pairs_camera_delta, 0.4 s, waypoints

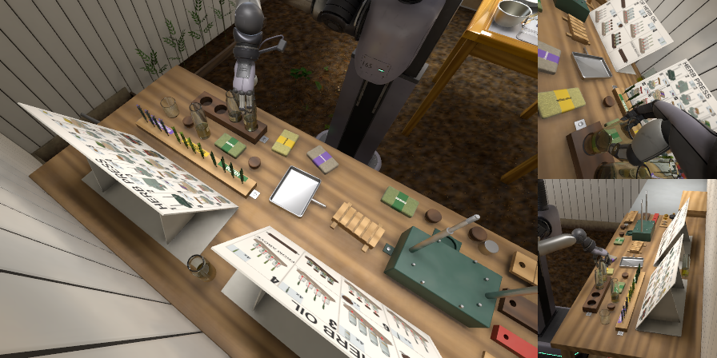R -54 -206 721, 0 49 87, -20 85 -48, 32, tips 12 17 104, 20 61 105, 5 62 105, -9 36 47. Base. Camera 652, 0 -49 -87

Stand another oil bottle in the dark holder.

position x=+0 y=+3 z=+6 rotation rx=-0.2 ry=+8.6 rz=+15.3 grip=-14 thumb thumb_x=+2 thumb_y=+28 thumb_z=-9 index index_x=-2 index_y=-13 index_z=-3 middle middle_x=+0 middle_y=-15 middle_z=-5 ring ring_x=+0 ring_y=+0 ring_z=+0 | base forward=+0 left=+0 turn_left=+0.0
